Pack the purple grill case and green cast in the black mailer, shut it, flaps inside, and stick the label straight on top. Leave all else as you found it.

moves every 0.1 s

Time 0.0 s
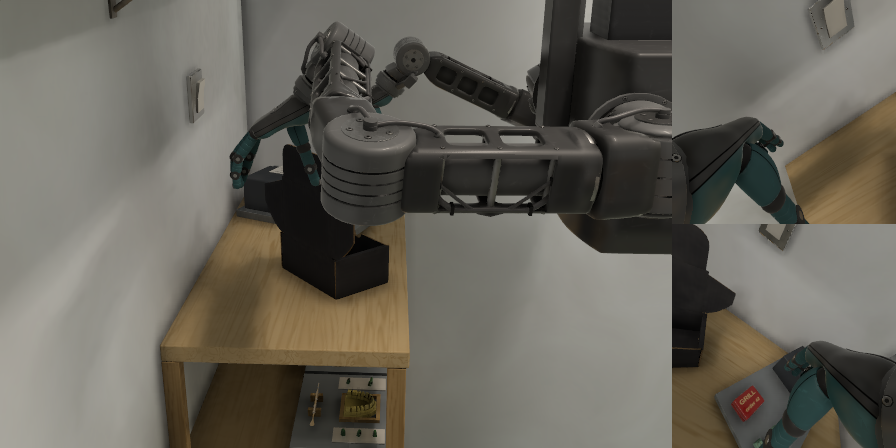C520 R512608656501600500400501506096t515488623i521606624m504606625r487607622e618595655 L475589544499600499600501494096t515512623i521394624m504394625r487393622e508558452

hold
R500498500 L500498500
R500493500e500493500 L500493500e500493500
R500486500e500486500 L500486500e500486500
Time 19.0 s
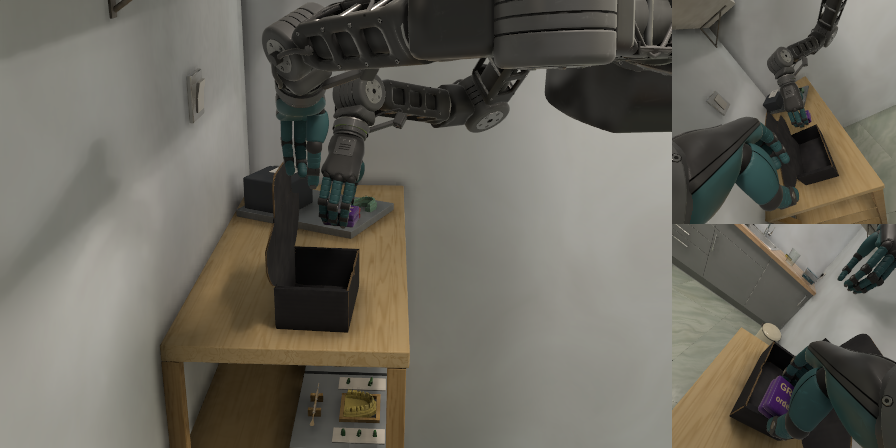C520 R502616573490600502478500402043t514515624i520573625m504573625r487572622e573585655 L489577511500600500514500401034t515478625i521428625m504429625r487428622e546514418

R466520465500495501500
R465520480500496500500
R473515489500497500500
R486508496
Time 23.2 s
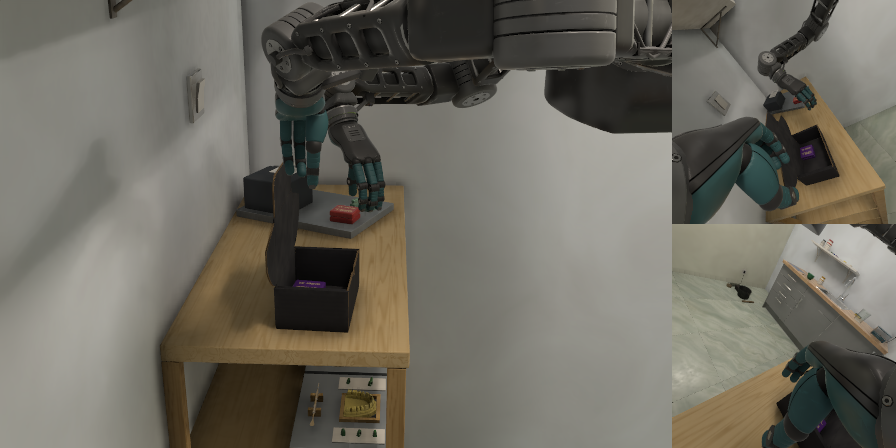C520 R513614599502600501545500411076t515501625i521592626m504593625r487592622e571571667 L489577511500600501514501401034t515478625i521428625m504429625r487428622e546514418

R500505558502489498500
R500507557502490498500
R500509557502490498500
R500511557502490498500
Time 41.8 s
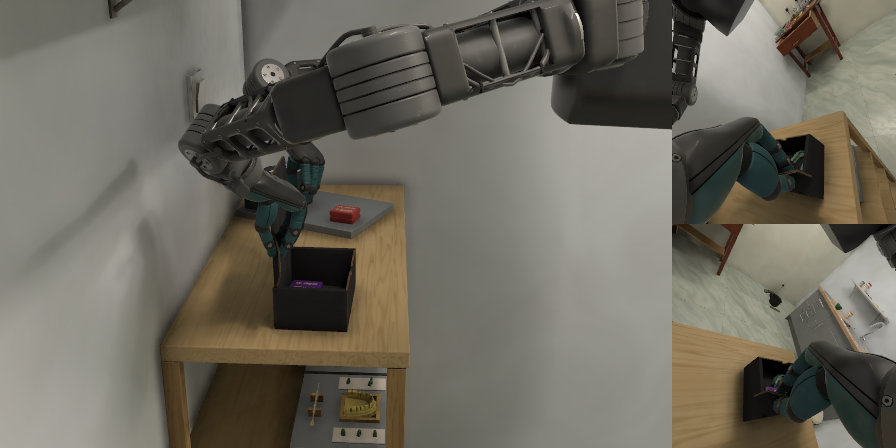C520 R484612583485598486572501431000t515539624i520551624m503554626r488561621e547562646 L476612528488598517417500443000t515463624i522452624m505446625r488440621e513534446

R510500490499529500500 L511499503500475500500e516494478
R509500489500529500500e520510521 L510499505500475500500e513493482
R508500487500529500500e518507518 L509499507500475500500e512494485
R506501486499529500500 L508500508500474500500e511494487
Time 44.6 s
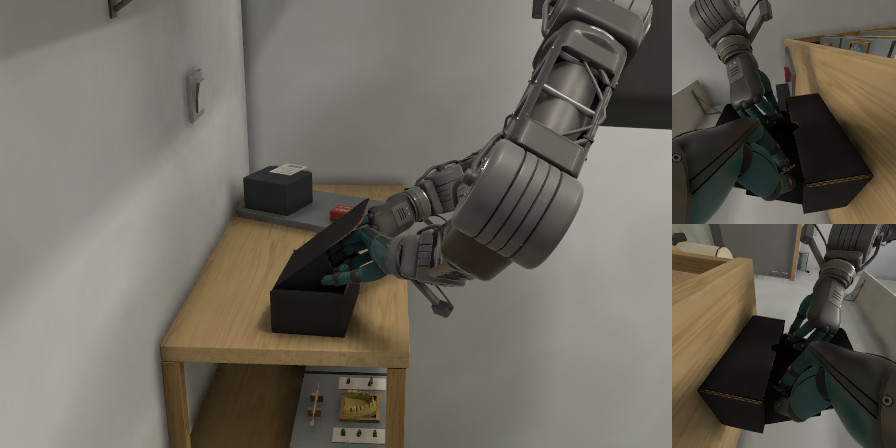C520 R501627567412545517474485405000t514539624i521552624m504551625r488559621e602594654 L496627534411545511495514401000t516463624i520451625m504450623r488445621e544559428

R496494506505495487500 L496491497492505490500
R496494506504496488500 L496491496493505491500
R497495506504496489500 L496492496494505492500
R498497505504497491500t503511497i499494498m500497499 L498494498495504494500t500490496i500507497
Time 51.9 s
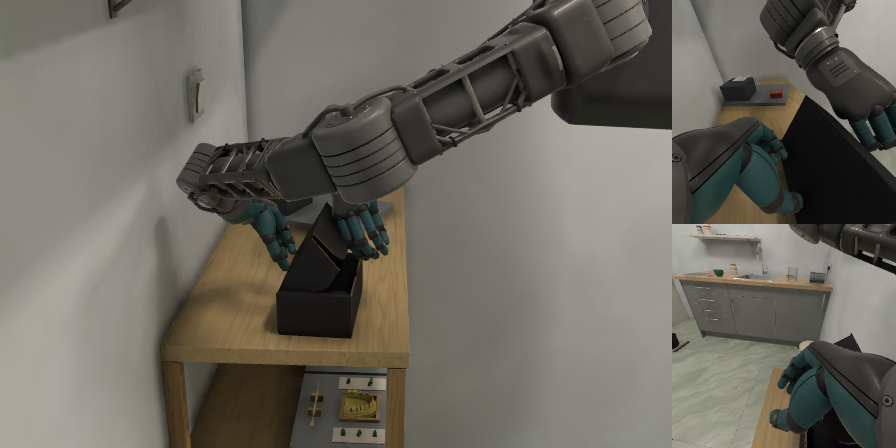C520 R519622555548588492479503402030t515524624i521569625m504570625r487570621e559576648 L477625553543590493493496400050t516485625i520420625m504421625r488420622e508557468

R498507500502500509500 L515485498499500494500
R497508500502500511500r500501501 L513487498500500496500i501501501
R497510500502500515500 L510493499500500499500
R495512500503500519500 L506498499500500501500
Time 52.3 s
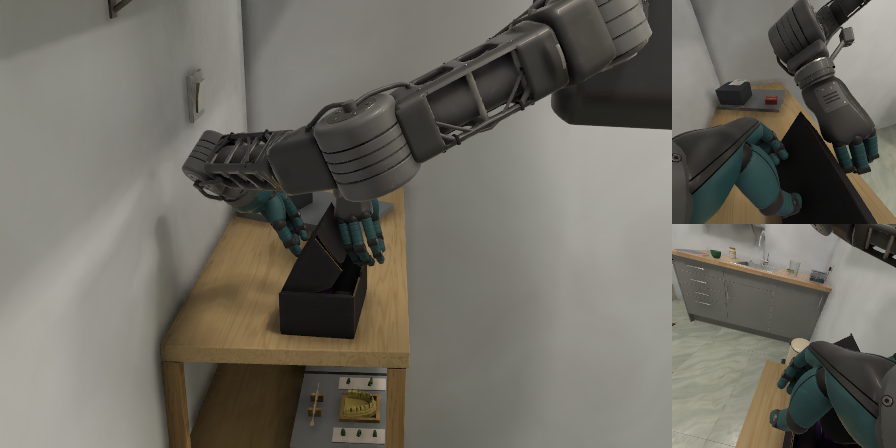C520 R517626555532595495479502402030t515524624i521569625m504570625r488570622e561576650 L482620552548588493493496400049t516485624i521421626m504421625r488420622e509556465

R493509499503500521500 L505502499500500502500t501500501
R490505497503500520500 L504503499500500503500
R490502496502500518500r499500500 Lt501501501
R492501496502500515500 L503503499501500502500i501500499
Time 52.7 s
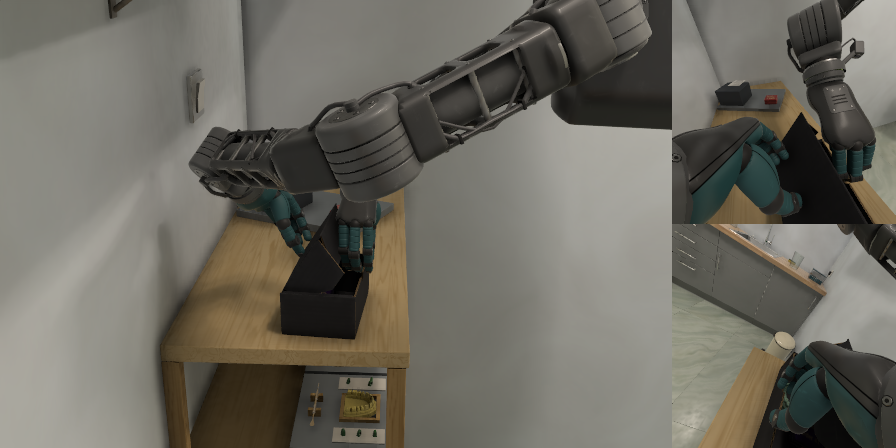C520 R512629555504600499479500402030t515524624i521569625m504570625r488570622e564577653 L483620552545589493493495400049t516485624i521421626m504421625r488420622e510555463

R496501498501501509500 Lt500501500
Li500499500
hold
Li499499500
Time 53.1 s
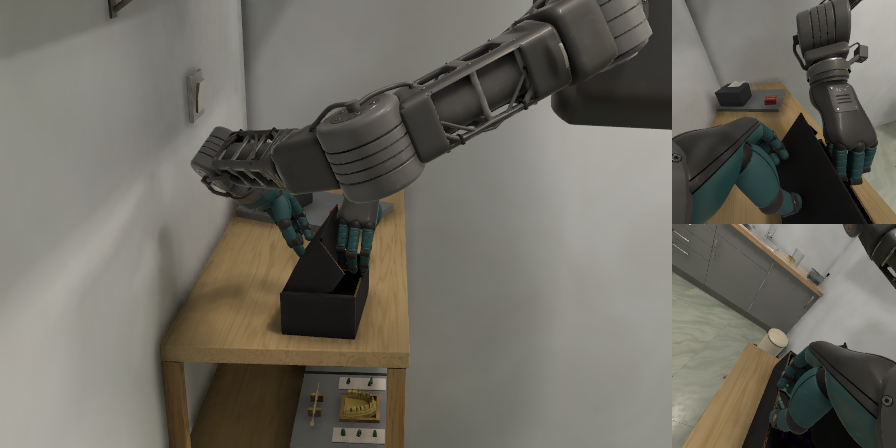C520 R511629554496600500478499402030t515524624i521569625m504570625r488569622e564577653 L483620552544590493493496400049t515485624i521421626m504421625r488420622e510555462

R500500500 L501504499
R506500498500500501500 L505505498500500498500
R511500495501501502500r499501499 L509507496
R512500495501501504500 L513509496500500503500t501501500
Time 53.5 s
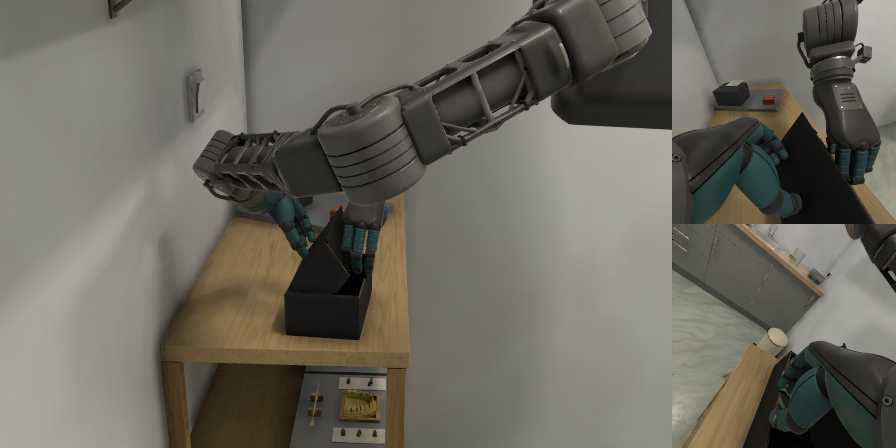C520 R513629553494600501478500402030t515524624i521569625m504570625r487569622e565578653 L485620552546589493492496400050t515486624i521421625m504421625r488420622e510556462

R509501497501501505500 L514510496501500510500
R506501499501500506500 L514511497503500514500
R506501499501500507500r500501501e505501504 L514512497503500516500
R509499498500500506500e505501505 L514513497503500518500
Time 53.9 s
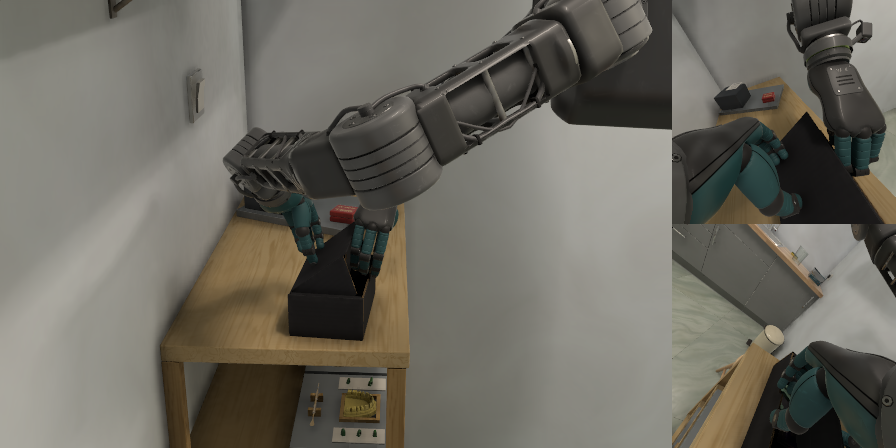C520 R516629552485599503478499403030t514524624i521569625m504570625r488570621e568579654 L489623551526597495493497400050t516486624i521421625m504421625r488420622e514554454

R512495498500500504500t501500500 L514515497503500518500e510496481
R513493498500501503500r499501500 L513516497503500515500t500500501e509497485
R511491499 L510515497503500512500t500499501i501500501
R509488505499505503500r498501500 L508515497503500512500
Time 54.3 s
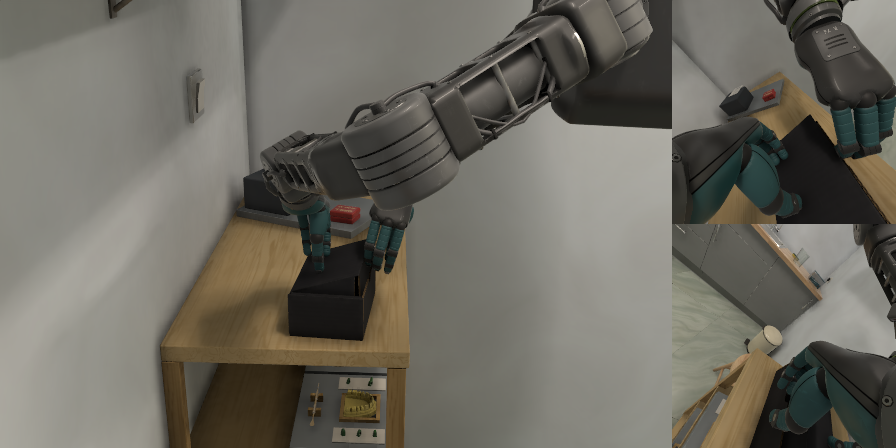C520 R521627552481598503477499403030t515524624i521569625m504570625r488570622e570579656 L492626550505600499493499400050t515486625i521420625m504421625r488420622e517552448

R507484512498511506500 L507515497503500513500
R509480521496517509500 L506514498503500514500
R512477526495521510500r501499500 L505511499503500514500
R507478533495525508500 L504508500502501509500t500501500i500501500
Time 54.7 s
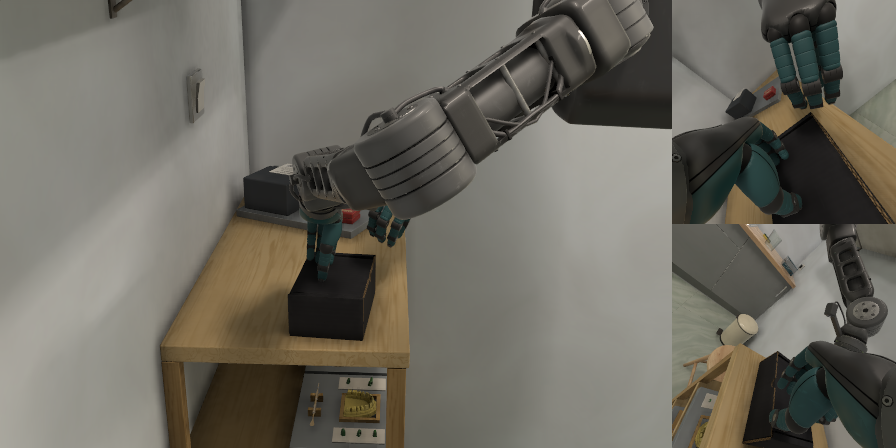C520 R524619559471596504457491410030t515524624i521569625m504570625r487571622e582581663 L493629550487599502493501400050t515486625i521421626m504421625r488420622e520553444

R499482538495527503500 L502507499
R490489542495527498500 L501503499
R485495544495526494500 L502497498t500494500i500507500m500506500r500506500
R482498545494526492500 L507491496502501501500t500488500i500512500m500512500r500512500
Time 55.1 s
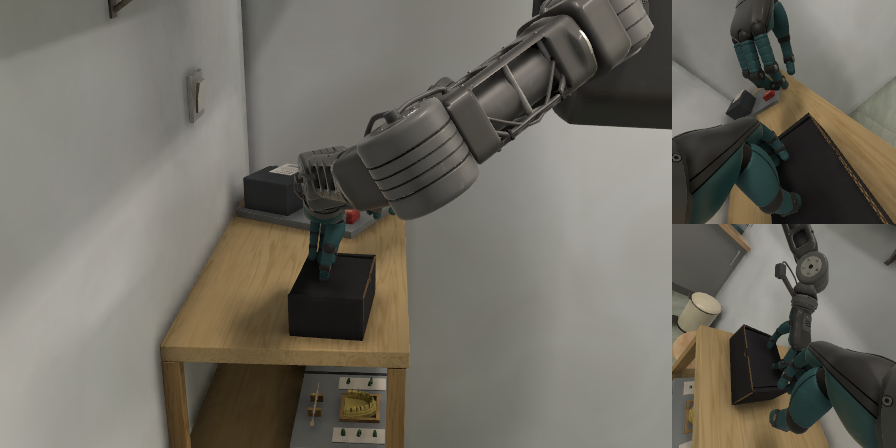C520 R520614579476597508423486438030t515524624i521569625m504570625r488570622e594581669 L494629550485599502492501400043t515483625i521425626m504424625r488424622e521553443

R480499546494525491500 L512484495505502502500t501492499i500505499m500502500r500507500
R479499546494525491500 L519483492507503503500t501483497i500509498m500505499r500506500
R479499546494525490500 L523483490508504503500t500499500i500502500m500501500
R480500546494526490500e499491508 L524484490508505503500t500494499i500506499m500505499
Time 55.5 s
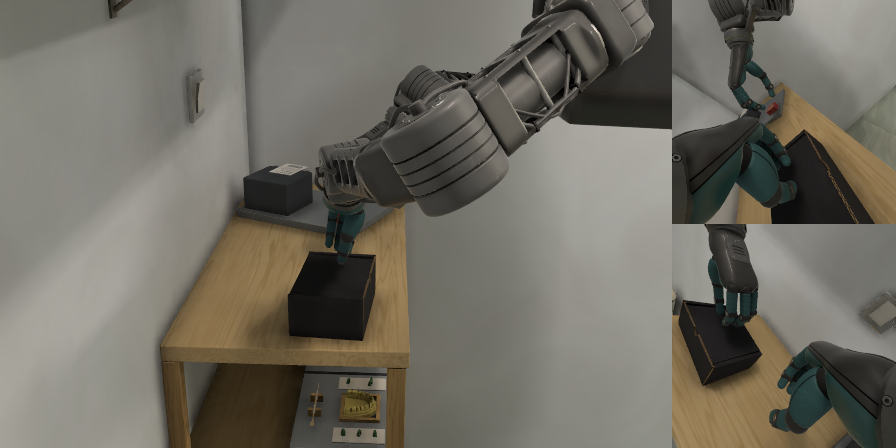C520 R512613599493600504404494471030t515524624i521569625m504570625r488570622e597577673 L502621546481597513487511401025t515471624i521433625m504430625r488432622e527549435

R480500546495526491500 L520486491507504503500t500504501i500499500m500503500
R479499547495525491500 L516490494505503502500t500496499i500502500m500501500
R480499547494525491500 L512493495504502501500t500503501i500497501m500499501
R480499547494525491500 Lt500496499i500502500m500501500
